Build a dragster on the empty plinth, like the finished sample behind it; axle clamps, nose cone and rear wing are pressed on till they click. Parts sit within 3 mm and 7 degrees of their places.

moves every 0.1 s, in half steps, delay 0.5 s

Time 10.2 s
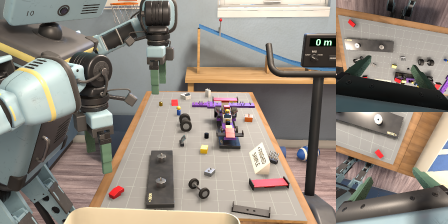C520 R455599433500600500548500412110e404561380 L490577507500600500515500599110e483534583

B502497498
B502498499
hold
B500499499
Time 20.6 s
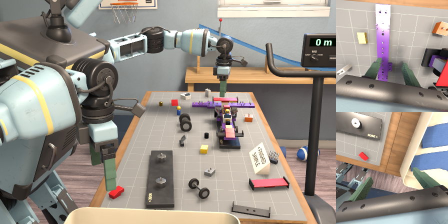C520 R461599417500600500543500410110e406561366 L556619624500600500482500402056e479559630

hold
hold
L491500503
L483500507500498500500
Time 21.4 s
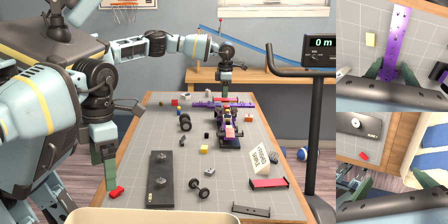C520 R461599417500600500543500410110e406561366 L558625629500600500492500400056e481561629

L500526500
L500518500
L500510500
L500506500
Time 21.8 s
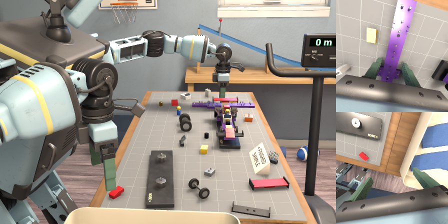C520 R461599417500600500543500410110e406561366 L556627630500600500493500400056e479562631

hold
hold
L500500500500500500460
L500500500500500500460
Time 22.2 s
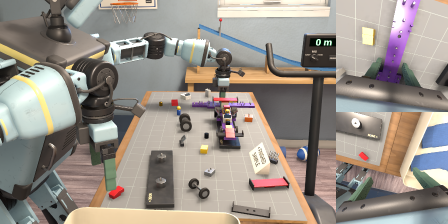C520 R461599417500600500543500410110e406561366 L556632630500600500493500400056e480564631

L500500500500500500460
L500500500500500500460
hold
hold
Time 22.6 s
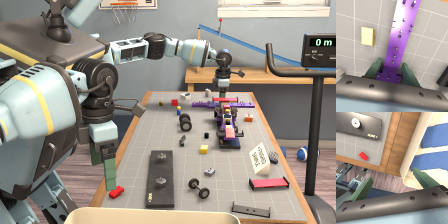C520 R461599417500600500543500410110e406561366 L556633630500600500493500400056e480564631

L499480497
L497458491500502500500
L488442471500508500500
L477436448500514500500e481466515
L468428429500520500500
L465422418499522502500
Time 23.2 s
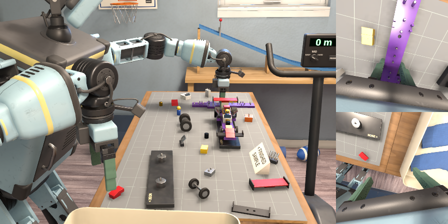C520 R461599417500600500543500410110e406561366 L556633630500600500493500400039e480564631

L465432419499522502500
L468444423500522500500
L465466418499522502500
L462484408499524502500
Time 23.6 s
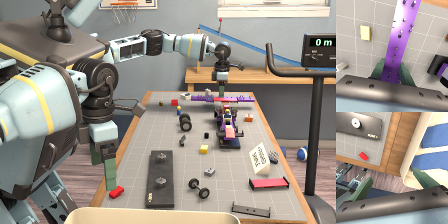C520 R461599417500600500543500410110e406560366 L553622624500600500488500401039e477560633

Re501500498 L458496396498528499500e509488490
L452500388498532499500e514482483
L449500385499532502500
L451500384499530502500
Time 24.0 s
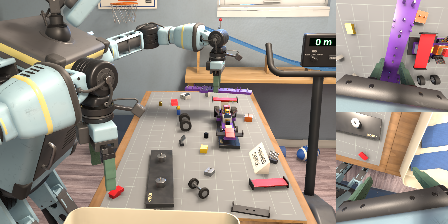C520 R461599417500600500543500410110e406560366 L546608607500600500472501404039e474554635

L451510384499530502500
L452512386500532500500
L452512386498532499500e540488446
L452512386497532501500e541482438
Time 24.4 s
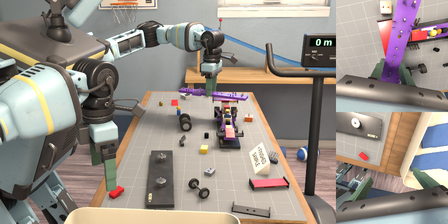C520 R461599417500600500543500410110e406560366 L537607585500600500452500412039e476552632

L452512386499532502500
L452512386500532500500
L451512385500530500500
L452510386500530500500e537490405
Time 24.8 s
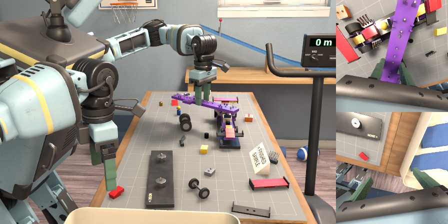C520 R461599417500600500543500410110e406560366 L526608557500600501431500427039e486549621

L452512386498532499500e530490398
L452512386498532499500
L452512386498532499500
L452512386500530500500
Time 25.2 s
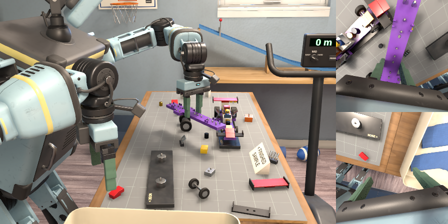C520 R461599417500600500543500410110e406560366 L516611536500600500417500444039e493547608

L453510384500530500500
L454510389500530500500
L458512402498528499500e490510400
L466512422498522499500e488510420
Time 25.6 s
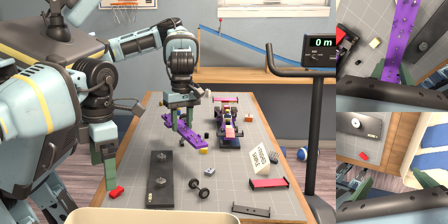C520 R461599417500600500543500410110e406560366 L506614511500600500407500464039e500546587

L480518450500514500500e491514449
L491522476e496514473
L498516493498502499500e499504491
hold
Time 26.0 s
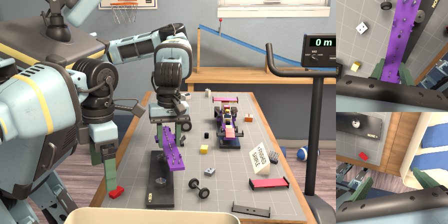C520 R461599417500600500543500410110e406560366 L496617486500600501401500487039e501549562

L502498501
L502496501
hold
hold
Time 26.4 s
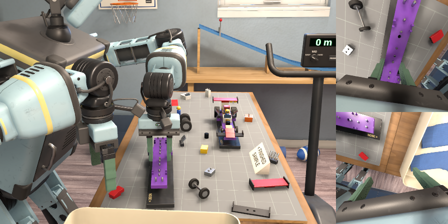C520 R461599417500600500543500410110e406560366 L491621474500600501400500498039e499551549

L504500499
L507502498
hold
L500502500
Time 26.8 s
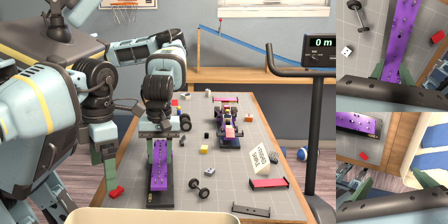C520 R461599417500600500543500410110e406560366 L491622474500600500400500499039e499551549

L500504500
L500508500
L500510500
L500512500
L500510500
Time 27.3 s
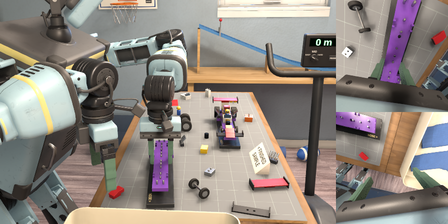C520 R461599417500600500543500410110e406560366 L492622473500600500400500499039e499552549

L500504500
L500500500
hold
hold
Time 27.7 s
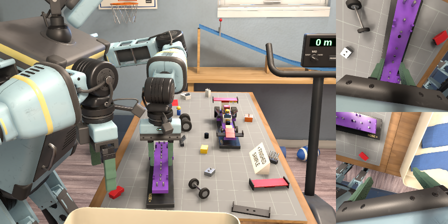C520 R461599417500600500543500410110e406560366 L491624473500600500400500498039e500553549

L500500500500500500510
L500500500500500500509
hold
hold
L501490503
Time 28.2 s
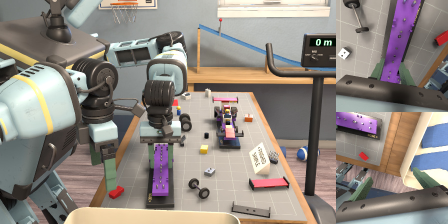C520 R461599417500600500543500410110e406560366 L491625473500600500400500498039e500554549

L501474504502498501500
L504466520500490500540
L510472547500476500540
L517482579500462500540
L525490607500448500531
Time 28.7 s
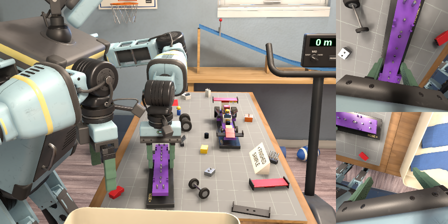C520 R461599417500600500543500410110e406560366 L491625474500600500400500498048e500554549

L528496622502440501500
L526496628502438501500e495486622
L526498628500438500500e483484625
L529498627500438500500
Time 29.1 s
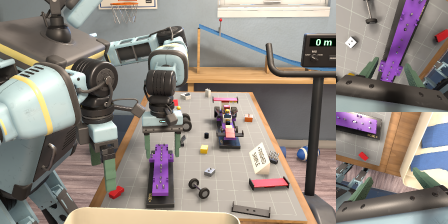C520 R461599417500600500543500410110e406560366 L493619480500600500401500486078e500550554

L528498629501438503500
L526496628501438503500
L528498629502436501500e446508617
L529498627503436499500e437508610
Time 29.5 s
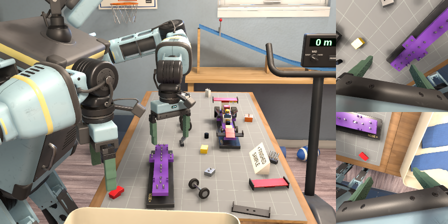C520 R461599417500600500543500410110e406560366 L499618507500600500416500445102e501547579

L528498622502440501500e435514597
L526498615502444501500
L522502595501454498500
L513514563500470500500
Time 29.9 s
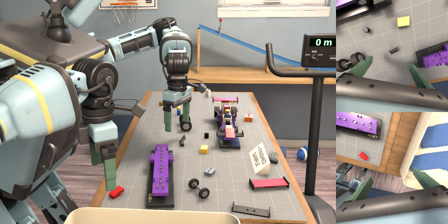C520 R461599417500600500543500410110e406560366 L505617535499600499451499413102e494547606

L509512532502484501500
L503506511502494501500
hold
L500500500
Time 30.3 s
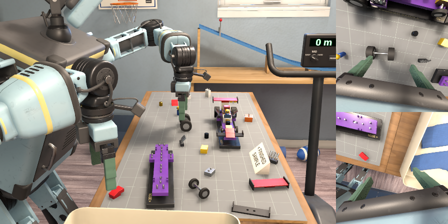C520 R461599417500600500543500410110e406560366 L511617560500600500493500400102e480550628

hold
L502506501
L502518501501500498500
L502532501
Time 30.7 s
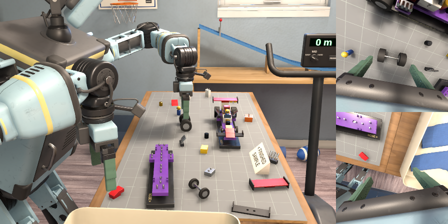C520 R461599417500600500543500410110e406560366 L512619567500600500503500400102e475553634

L500542500
L500542500
L500534500e506504496
L500522500
L501510498
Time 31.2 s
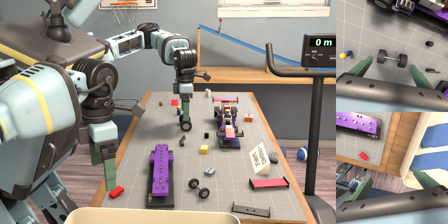C520 R461599417500600500543500410110e406560366 L512622567501600500503500400102e475554634

L500506500
hold
L500500500500500500460
L500500500500500500460
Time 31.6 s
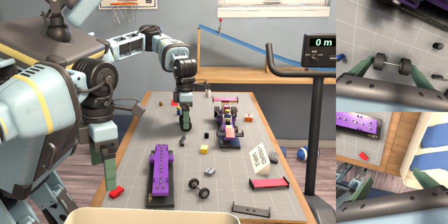C520 R461599417500600500543500410110e406560366 L512629567501600500503500400102e476556633

L500500500500500500460
L500500500500500500460
L500500500500500500490
L500500500500500500490
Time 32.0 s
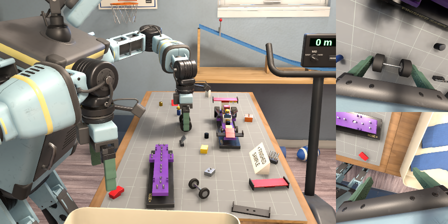C520 R461599417500600500543500410110e406560366 L512631567501600500503500400102e476556633

L500500500500500500490
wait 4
L499482497
L499464491500504500500
L492458472500518500500
L486462453500532500500
L478462430502546501500
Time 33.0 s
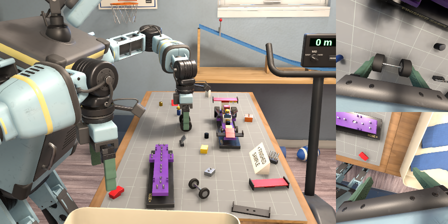C520 R461599417500600500543500410110e406560366 L512631567501600500503500400085e476556633

L474462412500558500500e546466435
L469474400500566500500e552468424
L468484397499568502500e552476418
L466492395499568502500e551482407
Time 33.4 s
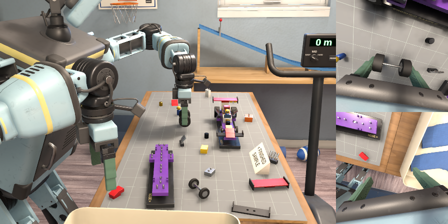C520 R461599417500600500543500410110e406560366 L511624563501600500494500400085e477554632

L469494393498570499500e545486405
L469494393498570499500e540492401
L467494393499570502500e535494396
L467494393499570502500e527496395
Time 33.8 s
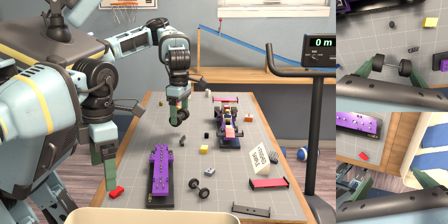C520 R461599417500600500543500410110e406560366 L504617541500600501447501415085e489547615

L470496398498568499500e519502401
L474502416498556499500e512504418
L482506440498540499500e507508439
L490518465498522499500
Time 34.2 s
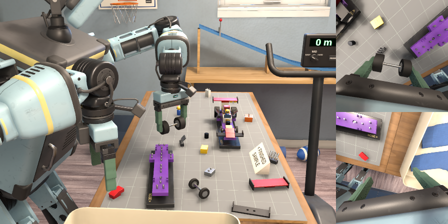C520 R461599417500600500543500410110e406560366 L498616521500600500415501448085e496545599

L496528486500510500500
L501518496
hold
hold
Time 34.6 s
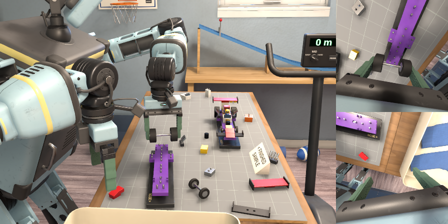C520 R461599417500600500543500410110e406560366 L492616500500600500400500491085e501545577

hold
hold
L499502502
L499504502
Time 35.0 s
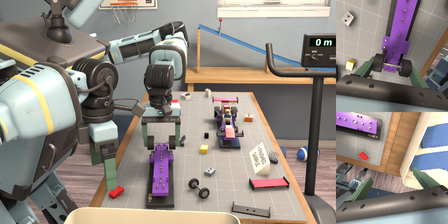C520 R461599417500600500543500410110e406560366 L491620497500600500400500499085e502548572

L499510502
L500514500
L500514500
L500512500
L500512500
L500512500
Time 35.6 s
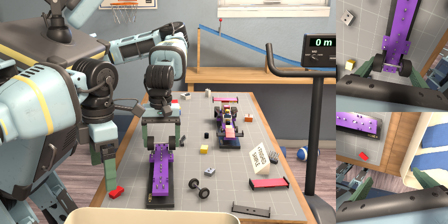C520 R461599417500600500543500410110e406560366 L491620497500600500400500499085e502548572

L500510500
L500506500
hold
hold
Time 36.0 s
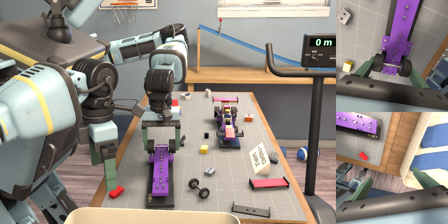C520 R461599417500600500543500410110e406560366 L491624498500600500400500499085e502550572

L500502500500500500510
L500502500500500500509
hold
hold
R509504505500500500466 L498486499
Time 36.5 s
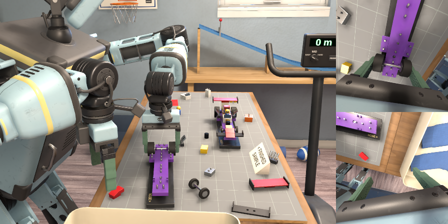C520 R461599417500600500543500410110e406560366 L491625498500600500400500499085e503551571

R526510517 L498464499
R551520531 L501450503
R574528545 L503452511
R587534555 L507464532500496500460e492476533
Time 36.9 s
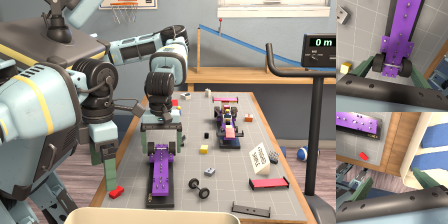C520 R461599417500600500543500410110e406561366 L491625498500600500400500499094e503551571

R594536560501498498500 L511478558500492500460e489480560
R596536560 L512488586499490502462
R596538560 L515492610499488502500
R596538560 L518492621500486500500
